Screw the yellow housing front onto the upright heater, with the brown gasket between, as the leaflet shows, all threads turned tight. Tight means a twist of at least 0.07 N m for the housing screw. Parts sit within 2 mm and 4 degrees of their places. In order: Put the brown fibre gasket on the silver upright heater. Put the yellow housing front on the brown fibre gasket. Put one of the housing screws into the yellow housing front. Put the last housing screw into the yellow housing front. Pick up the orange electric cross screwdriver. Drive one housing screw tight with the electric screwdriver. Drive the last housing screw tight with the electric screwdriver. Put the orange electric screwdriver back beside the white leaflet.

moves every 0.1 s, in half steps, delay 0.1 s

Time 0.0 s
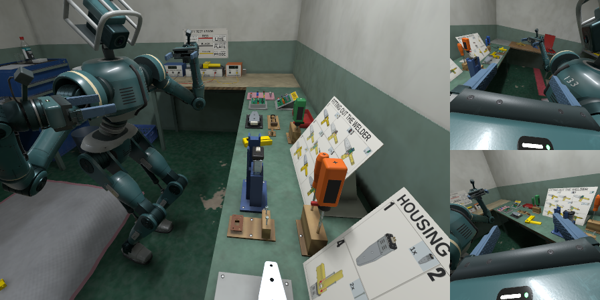C530 R423547389572507569569500428110e349601383 L446538520485508401401504515110e455608581

hold
B501499500
B503495500
B506490500
B509485501
B512481501
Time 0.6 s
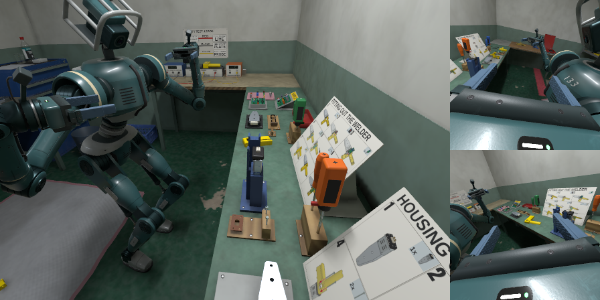C530 R423546387572507569569500428110e349601381 L446538518485507401401504515110e456608579

B514476501
B516473500
B519469501
B521467501
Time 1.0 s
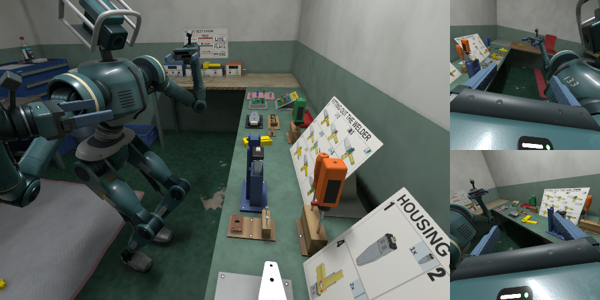C530 R426546376572507569569500428110e352601370 L449538507485508401401504515110e458608568

B522465501
B522463501
B523462501
B523462501
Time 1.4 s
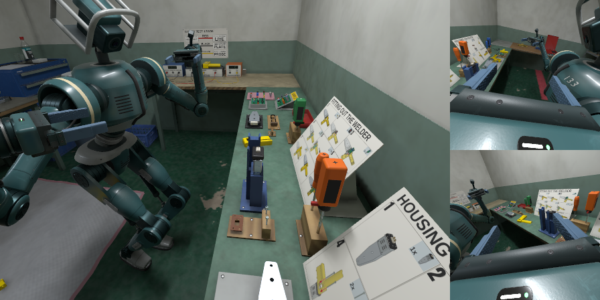C530 R431546359572507569570500428110e357601353 L453538490485507401401504515110e462608551

B523463501
B522464501
B521466501
B519468501
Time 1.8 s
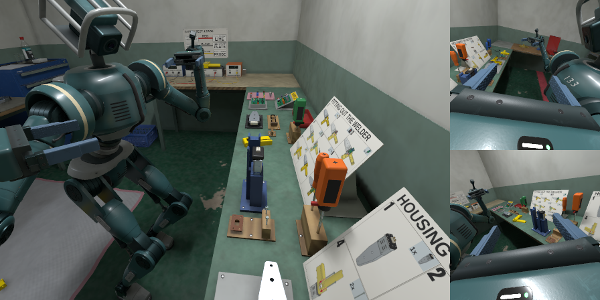C530 R435546341571507570570500428110e361601334 L457538472486508401401504515110e466608533

B517471501
B515475501
B513479501
B511483501
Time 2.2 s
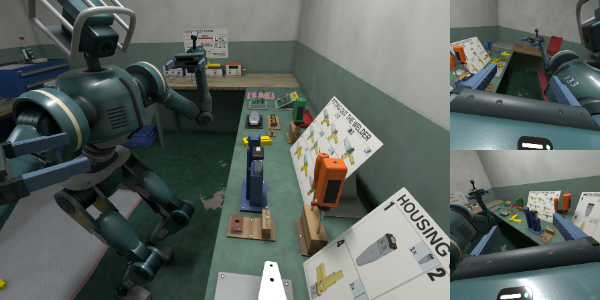C530 R439547326571507570570500429110e365601320 L461538458486508401401504514110e469608519

B508487500
B505492500
hold
hold
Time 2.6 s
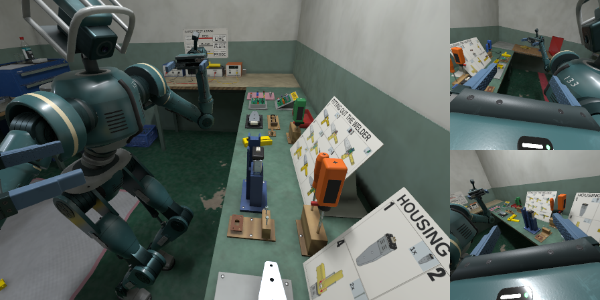C530 R441547320571507570570500429110e367601313 L462538451486508401401504514110e471608513

hold
hold
R503504500500502500496 L503502500503500500495
R515518508498506507500 L514518507508498501500
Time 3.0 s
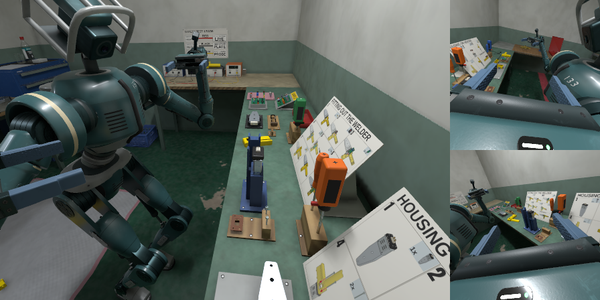C530 R441547320571507570570500429110e367601313 L462538451486508401401504514110e471608513

R530536516495512512492 L529538515518496500490
R545556524494520518500 L542556521527496500500
R556570531493524522492 L552566526534494500490
R561578534491526526500 L556570528537494500500e479486552
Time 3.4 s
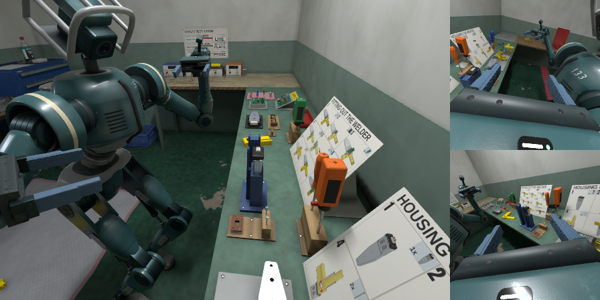C530 R447554323576515563563504423099e365603315 L468545454488519403401502513096e469608517

R563580533491528526493 L557572530538492501490e468474576
R560580535491528526500 L557572530538492501500e463464585
R560578541493528525495 L557572532537492500491e466456577
R561578545493526525500 L557570532537494500500e471450570
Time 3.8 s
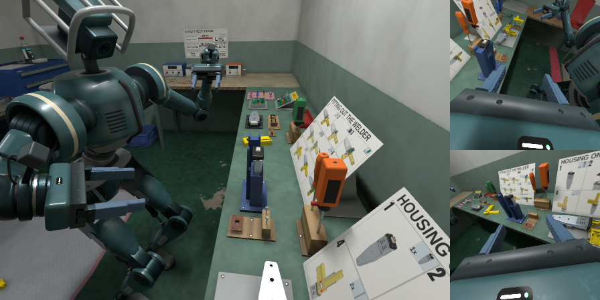C530 R460571331582534546546509412084e360602316 L480560460492545411400499508077e462604531

R556574546493524525500 L556568531535494501491e479448555
R545562543494522521500 L548558527533492501500e484448546
R537550539495518515500 L539550524527494500500e487452537
R533546535496516514500e536444466 L535544522524496500500
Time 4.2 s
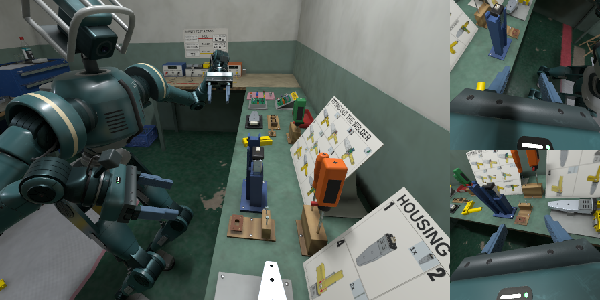C530 R472586340581550529528510404079e361591309 L491574467496566425400497503060e458593543

R532546533496516514500e556492483 L537544521523496499500
R533548532496516514500e578548504 L538544523524494500500
R534546536496514514500e590570518 L538544523524494500500e508474506
R539554545496516517500e603568527 L544552526528494499500e511466506
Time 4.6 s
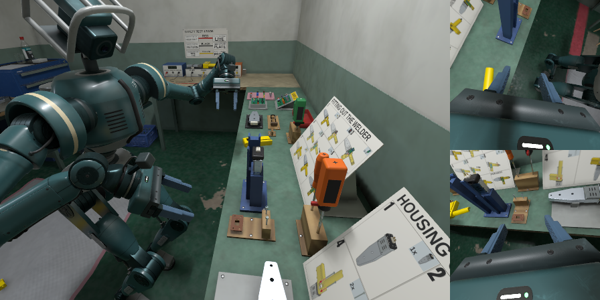C530 R479596348579559518516509402079e373589306 L499584471497578438400496499060e458587546

R544562554493520519500e615566541 L552562532534494500500e519476497
R547566560493522519500e618564554 L556566534537494500500e524482487
R548566561493522519500 L554566535537494500500e527486485
R547566560494520521500 L553564536537494500500e528490481
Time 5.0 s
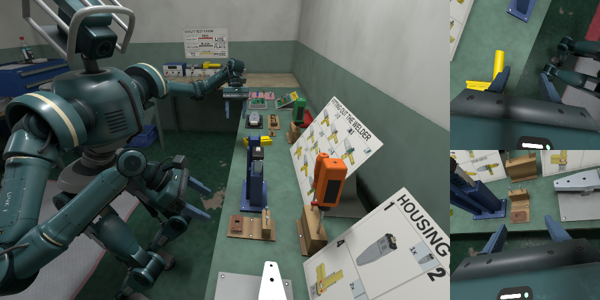C530 R488609360571570505501506400079e396604314 L510596478499591458400496494060e462582545

R546564556494520521500 L554564535537492500500e528494478
R538554538496514514500 L554564535537492500500e530502471
R529540518 L553562533537494500500e530500471
R518526506 L542560527530496501500e524500476
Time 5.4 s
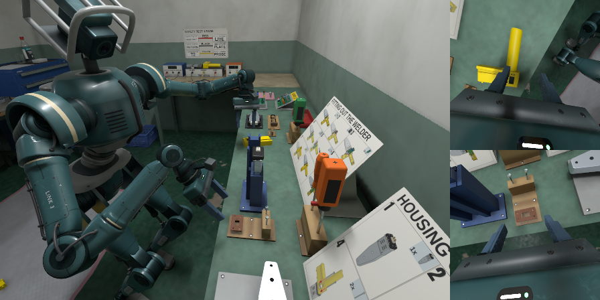C530 R497622371561579492487500401079e414611329 L522610486500599484401498488060e468581540

R511516501 L531558521521496500500
R507508499 L519552513511498498500
R504504499 L508542503
R502502499 L501528502
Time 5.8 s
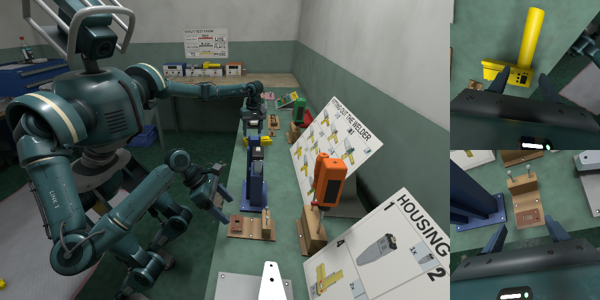C530 R500626372561579492487500401079e415613330 L529622490500600500401500485060e472582536

L500516500
L500508500
L499504498
L500502500
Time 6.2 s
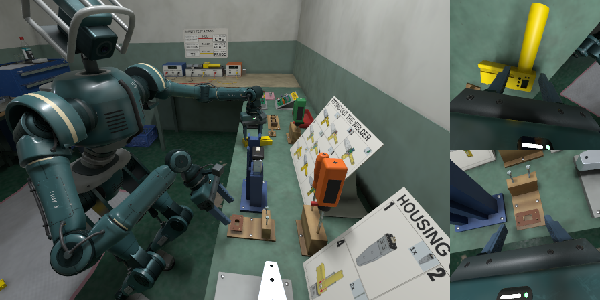C530 R500626372561579492487500401079e415613330 L529626490500600501401500486060e471584536

hold
hold
R507512496499500498497 L499516498500500500496
R518524493500500497500 L497532497500500500493
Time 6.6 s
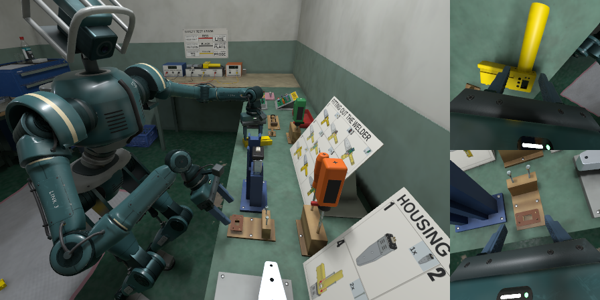C530 R501627372561579492487500401079e415613330 L529627490500600501401500486059e471584536

R523532490500500497497 L499542496498500501500
R526532490500500497497 L499540498498500501497
R523530493 L500536500
R519524497 L500532500
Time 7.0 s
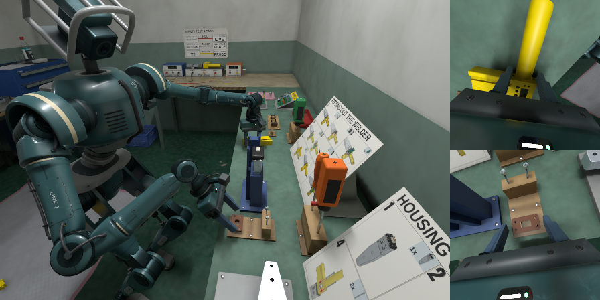C530 R506633370563578492487500401073e414614331 L529635490500600500401500485050e470586536

R510512499 L500518500
L500506500
hold
R500500500500500500484 L500500500500500500476
hold
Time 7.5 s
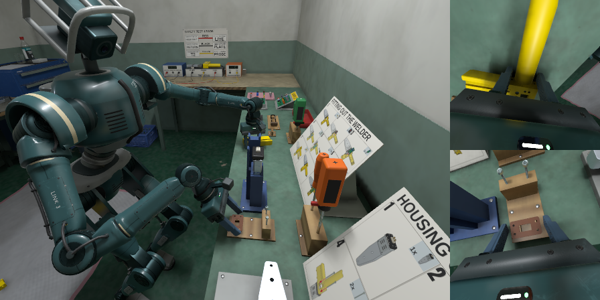C530 R507636369563577492487500401073e414614331 L529639490500600500401500485050e469587536

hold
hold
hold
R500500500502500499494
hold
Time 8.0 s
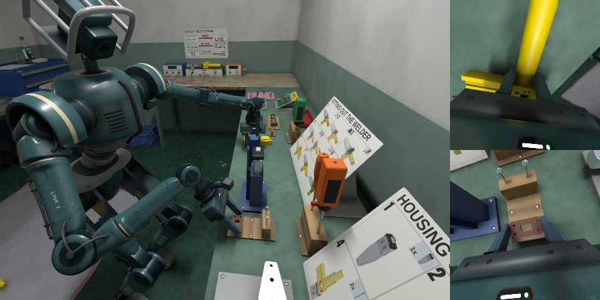C530 R507636369563577492487500401061e414614331 L529639490500600500401500485037e469587536

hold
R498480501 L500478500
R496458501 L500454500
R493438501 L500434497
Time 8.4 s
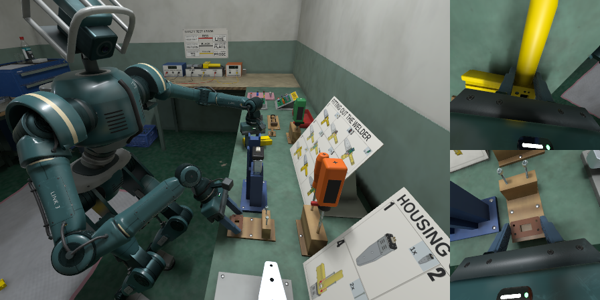C530 R507634369563577493487501401061e414614331 L529637490500600500401500486037e470587536

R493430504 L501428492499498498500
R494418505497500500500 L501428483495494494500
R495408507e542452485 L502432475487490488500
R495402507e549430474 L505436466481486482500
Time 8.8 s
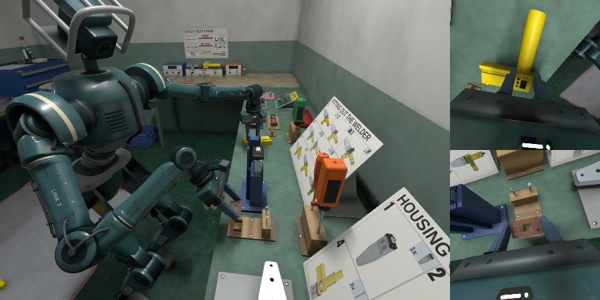C530 R506619370563577492487500401061e419610330 L529623488502600498401502484030e471583536

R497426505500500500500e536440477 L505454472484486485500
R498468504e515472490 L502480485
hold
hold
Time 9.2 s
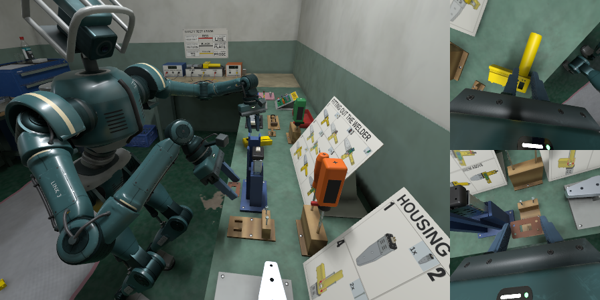C530 R505604371564577492487500401061e427599326 L529613483512599489404509475026e470581538

hold
R500500500 L498516507503502503530
L498536515508506506500
L498552523512508511500
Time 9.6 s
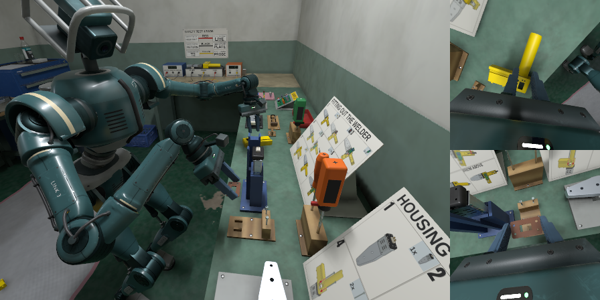C530 R505605371564577492487500401061e426599326 L529614483511599490403508476026e470581538

L497560524513510512500
L497564524512510511500
L497562521511508509500
L498556513
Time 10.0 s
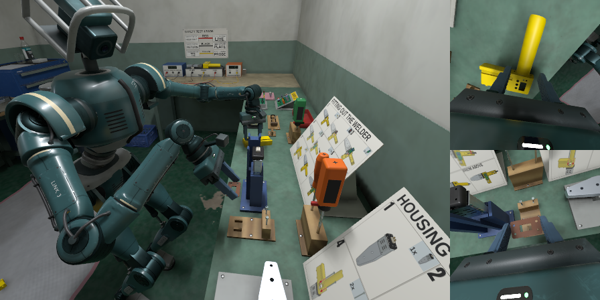C530 R505605371564577492487500401061e426599326 L529626488503600498402502483056e470584537

L500546503501502502496
L500538500
L500530500
L500518500
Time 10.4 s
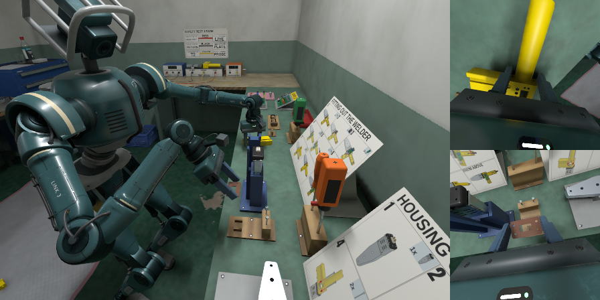C530 R505604371564577492487500401061e426599326 L529637490500600500401500485052e470586536

hold
hold
L500500500500500500474
hold
hold
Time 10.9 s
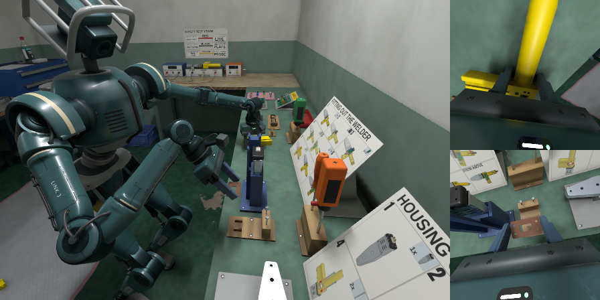C530 R505605371564577492487500401061e426599326 L529639490500600500401500485052e470587536

hold
hold
hold
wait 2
R497478500e508478491 L500478500
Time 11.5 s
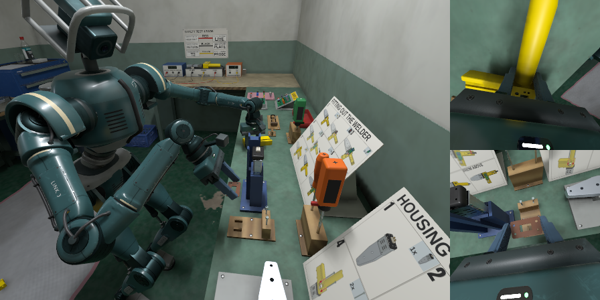C530 R505605371564577492487500401061e426599326 L529639490500600500401500485037e470587536

R494456502e517456483 L500456500
R493436504e525436481 L500434497
R495426510e531432487 L501426492499498498500
R503418521e540420497 L501428483495494494500
